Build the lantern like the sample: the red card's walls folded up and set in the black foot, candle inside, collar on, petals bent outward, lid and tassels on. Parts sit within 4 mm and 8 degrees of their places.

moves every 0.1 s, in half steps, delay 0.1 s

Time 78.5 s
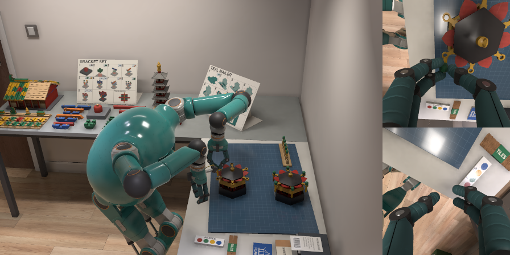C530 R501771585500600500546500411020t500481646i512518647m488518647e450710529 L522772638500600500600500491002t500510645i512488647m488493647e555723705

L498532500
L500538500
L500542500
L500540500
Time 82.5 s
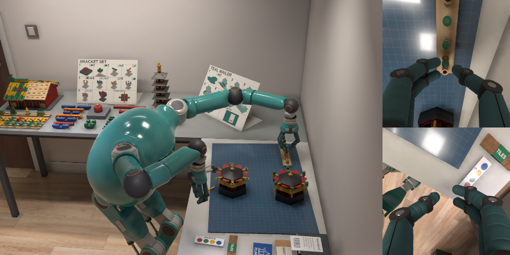C530 R501771585500600500546500411020t500481646i512518647m488518647e450710529 L615789701500600500600500491017t500518646i512483646m488483646e550733740

R500500500500538500500
R500500500500574500500
R500500500500592500500
R500500500500594500500e498490502
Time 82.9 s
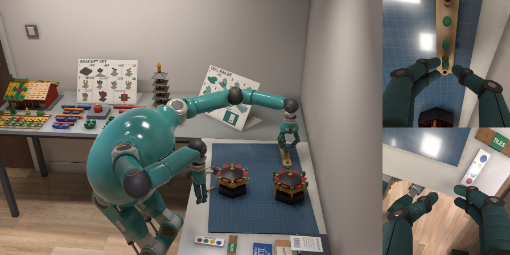C530 R501771585500600500511500401025t500478646i512520647m488521647e450710529 L615789700500600500600500491017t500518646i512483646m488483646e550733740

R500500500500594500500
R500500500500596500500
R500500500500596500500e496488502
R500500500500594500500
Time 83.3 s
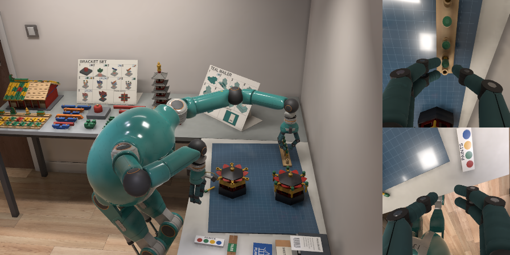C530 R501771585500600500444500417026t500478646i512521647m488521647e450708530 L615789700500600500600500491017t500518646i512483646m488483646e550733740

R500500500500594500500
R500500500500594500500
R500500500500596500500e496492500
R500502504500590500500
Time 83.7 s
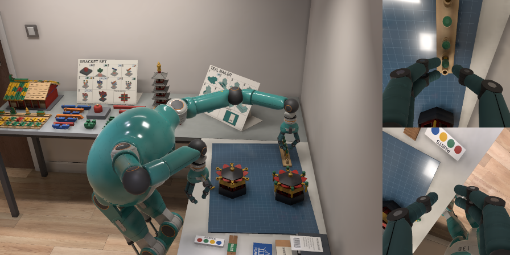C530 R501771585500600500404500472026t500478646i512521647m488521647e449706530 L615789700500600500600500491017t500518646i512483646m488483646e550733740

R502508518500564500500
R506514535500538500500
R509522553500530500500e549490522
R510528567500532500500e562488531
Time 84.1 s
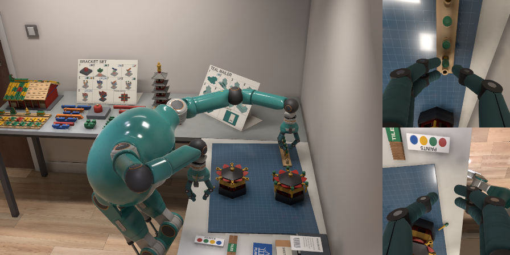C530 R502773590500600500401500514026t500478646i512521647m488521647e456705533 L615789700500600500600500491017t500518646i512483646m488483646e550733740

R511530573500536500500
R511530573502536500500
R511530573502536500500
R511532573502536500500
